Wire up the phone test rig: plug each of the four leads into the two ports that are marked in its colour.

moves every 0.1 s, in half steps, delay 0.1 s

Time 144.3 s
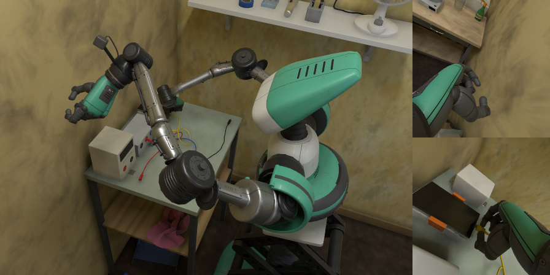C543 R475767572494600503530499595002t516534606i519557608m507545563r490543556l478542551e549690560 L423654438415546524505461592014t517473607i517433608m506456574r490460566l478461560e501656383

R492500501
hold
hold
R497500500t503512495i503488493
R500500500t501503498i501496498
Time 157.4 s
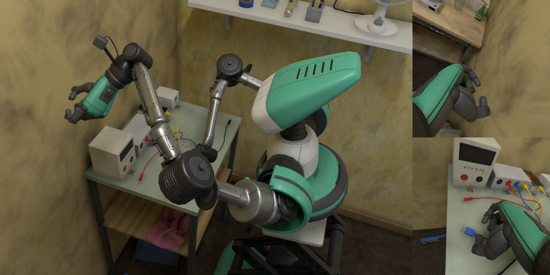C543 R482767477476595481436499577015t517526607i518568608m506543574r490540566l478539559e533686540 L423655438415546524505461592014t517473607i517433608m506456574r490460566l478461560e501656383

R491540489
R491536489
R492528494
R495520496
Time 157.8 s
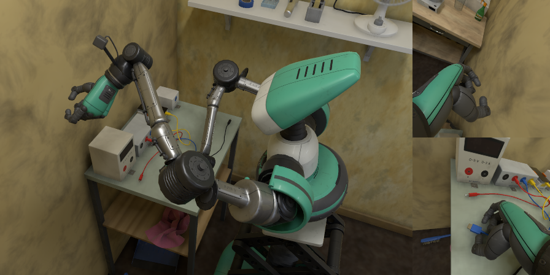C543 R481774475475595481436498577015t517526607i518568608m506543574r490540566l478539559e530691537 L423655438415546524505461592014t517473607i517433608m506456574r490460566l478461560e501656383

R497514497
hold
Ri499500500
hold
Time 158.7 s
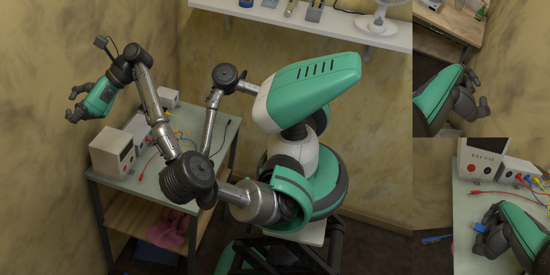C543 R480777475475595481436499577012t517527606i517565608m506543574r490540566l478539559e530693536 L423654438415546524505461592014t517473607i517433608m506456574r490460566l478461560e501656383

Rt501503500i501495500
Ri500495500
Rt500503500i500495500
Rt499501500i500495500
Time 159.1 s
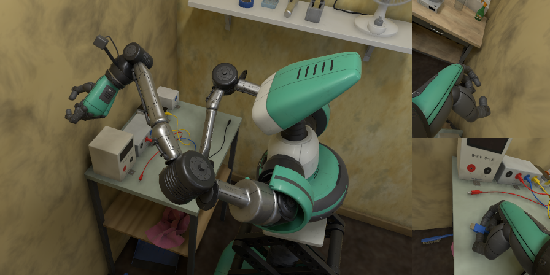C543 R480777475475595481436498577007t518529606i518560608m506543574r490540566l478539559e530693536 L423654438415546524505461592014t517473607i517433608m506456574r490460566l478461560e501656383

Rt500501500i500499499
Rt500503499i501497498m500500497r500500498l501500498
Rr500500497
Rt500503499i501496498m500500497l501500497
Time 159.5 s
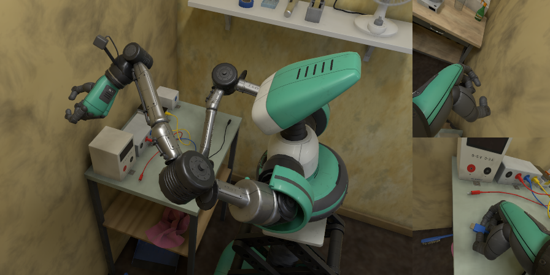C543 R480777475475595481436498577005t518531606i518559607m506543572r490540565l479539558e530693536 L423654438415546524505461592014t517473607i517433608m506456574r490460566l478461560e501656383

Rm500500497r500500497
Rm500500497r500500497l500500498
Rm500500497r500500497l500500498
Rt499503499i500494498m500500497l500500498
R500502500t499506497i501491496m500500497r500501498l500501498
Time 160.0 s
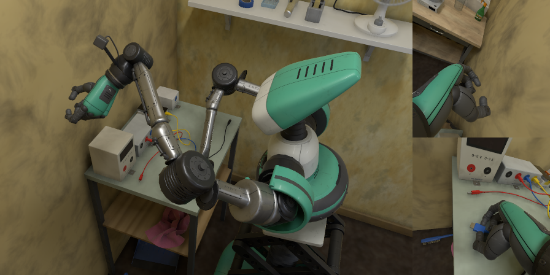C543 R480777475475595481436498577005t518532606i519560608m506543568r490540561l479539555e530693536 L423654438415546524505461592014t517473607i517433608m506456574r490460566l478461560e501656383

R500498500t500508496i502489495l500501498
R499490502t500509496i502488495m500501498r500501498
R499482502i502488494m500501498l500501498
R500474503500504500500t500506497i502491495m500501498r499501498e503480503
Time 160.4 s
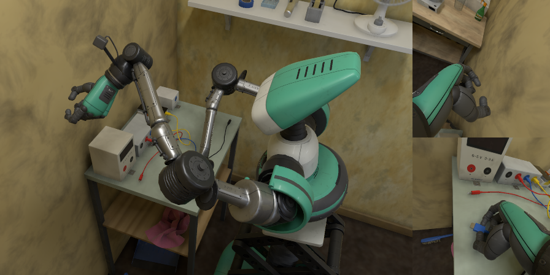C543 R480776475475595481436498577005t518532606i518560608m506544565r491541559l479540553e530692536 L423655438415546524505461592014t517473607i517433608m506456574r490460566l478461560e501656383

R499472507500510500500t500503498i502493497m500501498
R493470515500526500500i501493497l500501499
R488468524500540500500r500501499
R484468528500550500500
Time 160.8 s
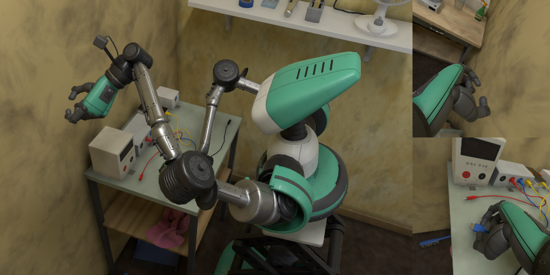C543 R479771476473595483443498582005t518532607i519560609m506545563r490541557l478541551e530689536 L423654438415546524505461592014t517473607i517433608m506456574r490460566l478461560e501656384

R483466533500556500500
R482466534500560500500t499504498i501493496r500501500
R483464536502560501500t499503498
R484466544502556501500
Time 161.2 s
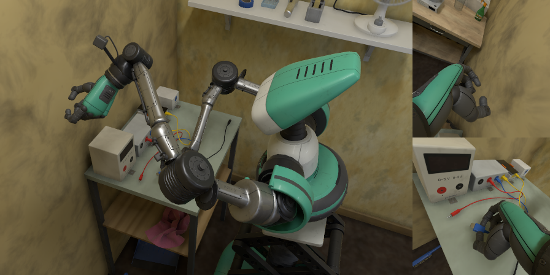C543 R476764483469595494477499597005t518532607i518560609m506545563r490542556l478542551e529690533 L423655438415546524505461592014t517473607i517433608m506456574r490460566l478461560e501656384

R488468555502550501500t500503498
R493472580500542500500
R499476601500534500500e525468542
R504478616500528500500e538460558
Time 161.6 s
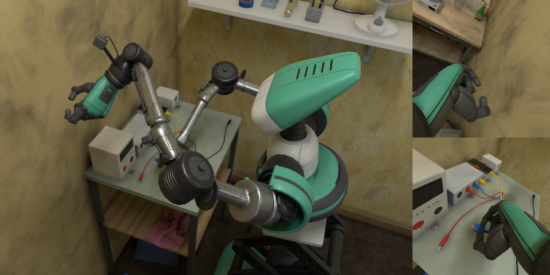C543 R473758495468595505513499599005t518532607i518560609m506545563r490543556l478542551e529689534 L423655438415546524505461592014t517473607i517433608m506456574r490460566l478461560e501656384

R511480621500526500500t500504498e542472562
R518488622500520500500t499503498
R523494621500514500500
R532502621
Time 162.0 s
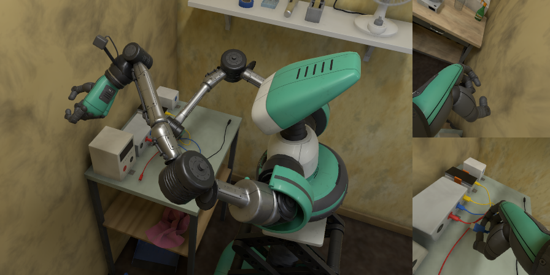C543 R475754520469595510531500595005t518532607i518560609m506545563r490543556l478542551e538684547 L423654438415546524505461592014t517473607i517433608m506456574r490460566l478461560e501656383

R539506619
R543510617
R543510617t500504498
R543510617t500503498
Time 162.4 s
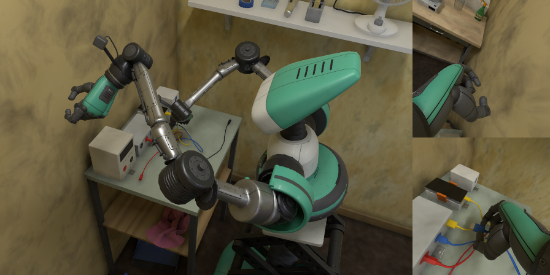C543 R483755544470595511534500594005t518532607i518560609m506545563r490543556l478542551e553683562 L423655439415546524505461592014t517473607i517433608m506456574r490460566l478461560e501656383

R543510617
R544510615
R542514611t499504498
R537518599t500505497i502492495
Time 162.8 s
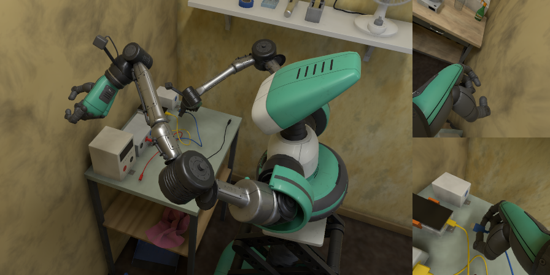C543 R491757569470595511534500594006t518532607i518560609m506545563r490543556l478542551e571686572 L423655438415546524505461592014t517473607i517433608m506456574r490460566l478461560e501656383

R530526585t500506497i502491495
R524532567t500507496i502490494e539532512
R519534552t499504498i501493496r500501499e534536510
R513528537t499503498
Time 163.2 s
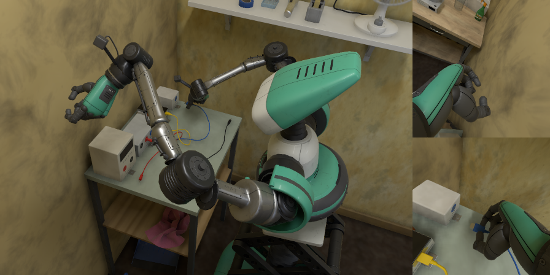C543 R498762587470595511534499594005t518532607i518559609m506545563r490543556l478542551e582691576 L423654438415546524505461592014t517473607i517433608m506456574r490460566l478461560e501656383

R508516525
R507508511
hold
R500500500
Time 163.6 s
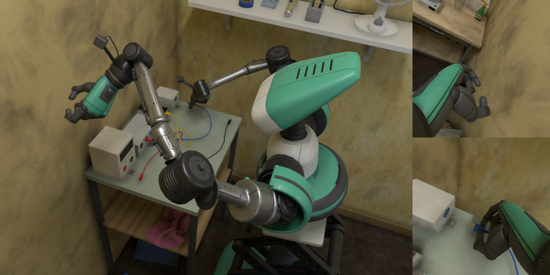C543 R500767593470595512534499594005t518532607i518560609m506545563r490543556l478542551e585694576 L423654439415546524505461592014t517473607i517433608m506456574r490460566l478461560e501656384

hold
hold
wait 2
R492498504
R481498507502502501500
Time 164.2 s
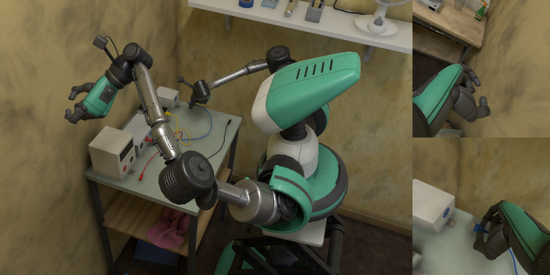C543 R500767593470595512534499594005t518532607i518560609m506545563r490543556l478542551e585694576 L423655438415546524505461592014t517473607i517433608m506456574r490460566l478461560e501656384

R468500513
R460500516502504501500
R458498519
R459498518502502501500
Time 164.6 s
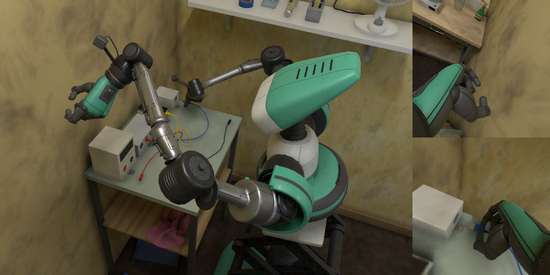C543 R493767596469594513536499593005t518532607i518560609m506545563r490543556l478542551e580694575 L423655438415546524505461592014t517473607i517433608m506456574r490460566l478461560e501656384

R468500513
R478498508
R485498506
R489498504
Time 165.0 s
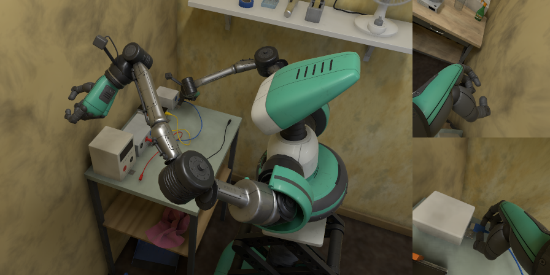C543 R487767598469594513536499593005t518532607i518560609m506545563r490543556l478542551e573694574 L423655439415546524505461592014t517473607i517433608m506456574r490460566l478461560e501656384

R492500504
R493500502
hold
Rt501504497i502491495
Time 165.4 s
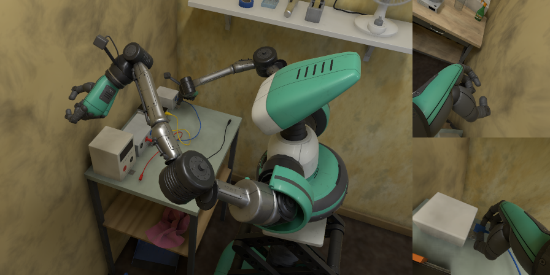C543 R486767599469594514536499593005t517532607i518560609m506545563r490543556l478542551e572695573 L423654438415546524505461592014t517473607i517433608m506456574r490460566l478461560e501656384

Rt501505497i502490495
Rt501507497i502489494
Rt502510495i503486492m500500501r500499501
R496498502t503519489i505479485l501499501
Rt504526482i505473478
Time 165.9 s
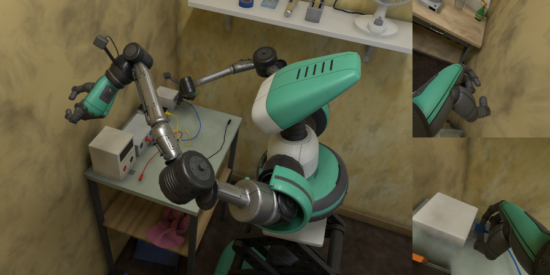C543 R486767599469594514537498593005t517532606i522559609m506545563r490543556l478542551e572695573 L423654438415546524505461592014t517473607i517433608m506456574r490460566l478461560e501656384

R489498501t505526482
R487500503501502498500t506528482i505472477l500501500
R482500503t506527481m500500499r499501499
R479500503500500500500t507527481i507471476
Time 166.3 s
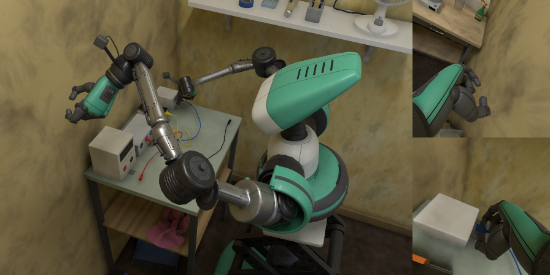C543 R485767599470594514537498593004t515533607i519560609m506545563r490542557l478542551e570695573 L423654438415546524505461592014t517473607i517433608m506456574r490460566l478461560e501656384

R479500503
R481496505
Rt509525483i507472478
Rt508525482
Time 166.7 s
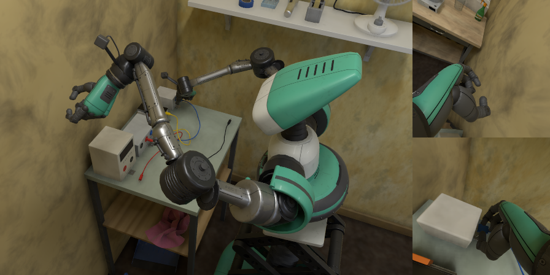C543 R484767599470594514537498593003t513535605i518560608m506545563r490543556l478542551e569695572 L424654438415546524505461592014t517473607i517433608m506456574r490460566l478461560e501656384

hold
hold
R493498502t505514493i504484491
R500498500t501500500i500499500
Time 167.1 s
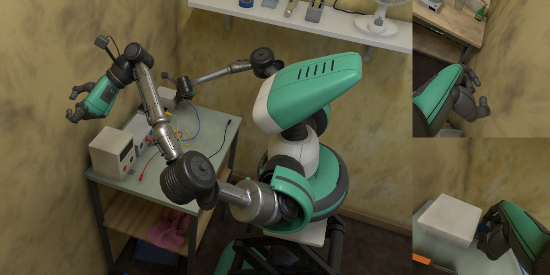C543 R483767599470594514537499593003t512535605i518560609m506545563r490543556l478542551e568695572 L424654438415546524505461592014t517473607i517433608m506456574r490460566l478461560e501656384

R500500500t500499500i500501500
R500500500t500498500
R509502495498506496500t500497500i500501499
R522502490495512493500t501496500i500501499
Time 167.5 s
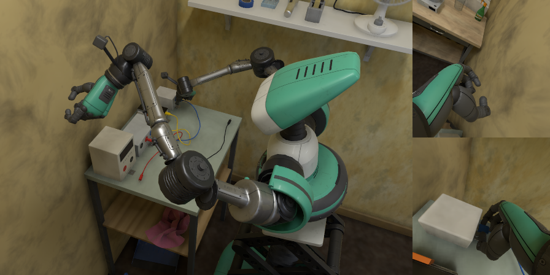C543 R483767599470594514537498593005t512533606i518562609m506545563r490543556l478542551e569695572 L423655438415546524504461592014t517473607i517433608m506456574r490460566l478461560e501656383

R526502488494514492500t502493500i499505499m500499504r500498503l500498502
R525500489494512492500t504495501m500499506r500499503l500499503
R515498494497508495500t504498501i500503500r500498506l501498505
R507498498m500500506l501499503
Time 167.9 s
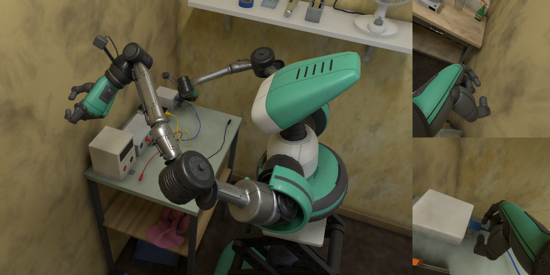C543 R489768597476596512545500589014t515527606i517567608m506544567r490542559l478541554e569695572 L423655438415546524505461592014t517473607i517433608m506456574r490460566l478461560e501656383

Ri500499500m500500506l500500502
Rr500500502l500500502
Rt501503500i500497500m500500503r500499504l501499504
R500500500t501505500i501494500l501499503
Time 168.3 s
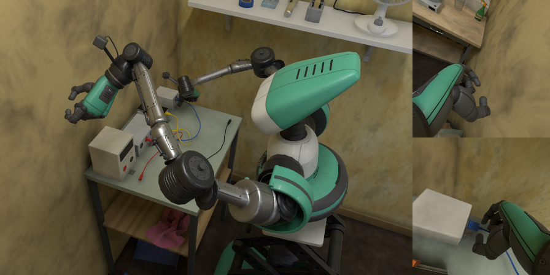C543 R489767597476596512546500589013t517528607i517566608m506544573r490541563l478540557e570695572 L423655438415546524505461592014t517473607i517433608m506456574r490460566l478461560e501656384

hold
Ri501494500
Ri501494500
Rt500501500i501494500
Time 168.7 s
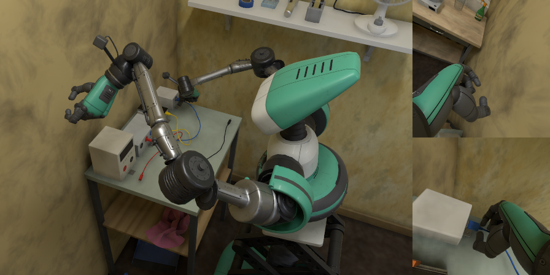C543 R489768597476596512546500589004t518532607i518560608m506544574r490540566l479539560e569695572 L423655438415546524505461592014t517473607i517433608m506456574r490460566l478461560e501656384

Rt500502500i501494500
Rt500504500i501494499
Rt500502499i500496498
Rt501509495i502491494m500500497r500501498l500500498
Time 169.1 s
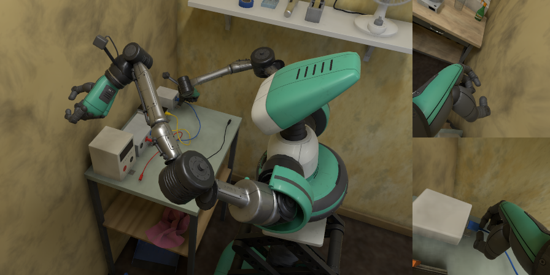C543 R489768597476596512546500589001t518533608i519555609m506544574r490540566l479539560e569695572 L423655438415546524505461592014t517473607i517433608m506456574r490460566l478461560e501656384

Rt502516491i503485490r500500497l501500497
Rt502517490i502484489m500500497
Ri501487491m500500497r500500497l501501497
R500500500t502514492m500500497r500500497
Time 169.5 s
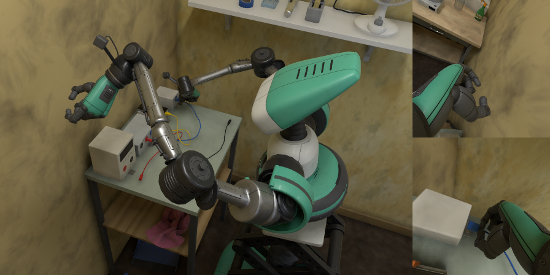C543 R489768597476596512546500589000t518537605i520551607m506544571r490540563l479539557e570695572 L423654439415546524505461592014t517473607i517433608m506456574r490460566l478461560e501656384

Rm500500497l500500498
Rm500500497r500500497l500500498
Rt502514492i503486491m500500497l500500498
R496500502
R492500504m500500497r500501498l500501498e493496496
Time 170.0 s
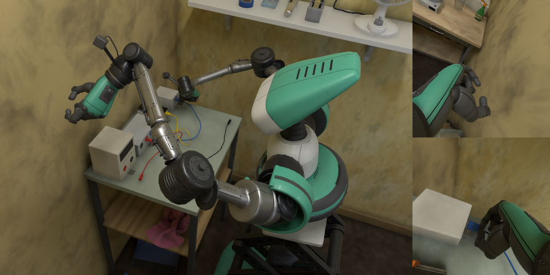C543 R489768597476596512546500589000t518537605i519551607m507544567r490540560l479540554e570695572 L423655438415546524505461592014t517473607i517433608m506456574r490460566l478461560e501656384

R489498504e488496495
R483498504e487496494
R481498505t503515491m500501498r500501498l500501499
R476496504
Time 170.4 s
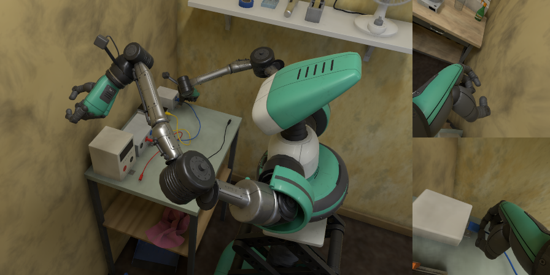C543 R489768598477596512546500589000t516537606i519551607m507544564r490541558l478541552e568694572 L423654438415546524505461592014t517473607i517433608m506456574r490460566l478461560e501656384

R473496504
R476498504t503512494i502488493r500502500
R476500504m500500501
hold
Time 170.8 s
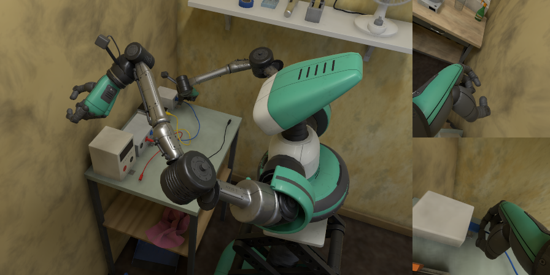C543 R488768598477596513547500589000t516538606i519551607m507545562r490542556l478542551e567694571 L424654438415546524505461592014t517473607i517433608m506456574r490460566l478461560e501656384

Rt503513493i502487492l501500501
hold
R477500502t503514492i502486491
R490500502
R503500500t504515491i503485490l500500499
R504500498
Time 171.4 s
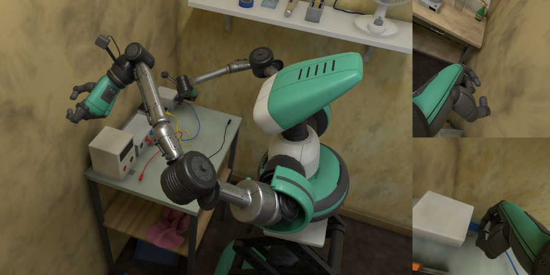C543 R488767598476596513546500589000t516538606i520552608m507545563r490543557l479542552e567694572 L424654438415546524505461592014t517473607i517433608m506456574r490460566l478461560e501656384

hold
hold
hold
R501502498t503513492i503487491l500500501
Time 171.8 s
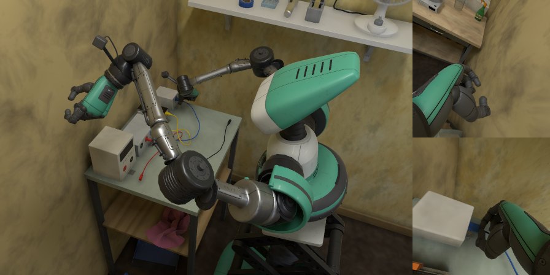C543 R488767598476596512546500589000t516538606i519551607m507545563r490543557l478542551e568694572 L423655438415546524504461592014t517473607i517433608m506456574r490460566l478461560e501656383

Rt502506496i501496496m500498503r500498503l501499503
Rt501498499i499506499m500499508r500496505l501498507
Rt501495500i498510500m500499509r500498505l500499505
Rt501494501i498511501l500499503
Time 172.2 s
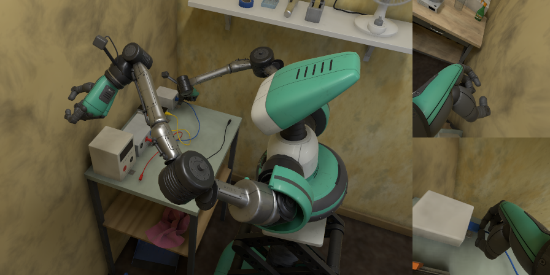C543 R488768598476596512546500589000t517537605i519554606m507543568r490540560l479540556e569694572 L423655438415546524505461592014t517473607i517433608m506456574r490460566l478461560e501656383

Rt501495501i499507501m499499503r500500502l500500502
Rt501498501i500502501m499500502r500500502
Rr500500502l500500502
Rt500501500i500499500r500500502
Rr500500502
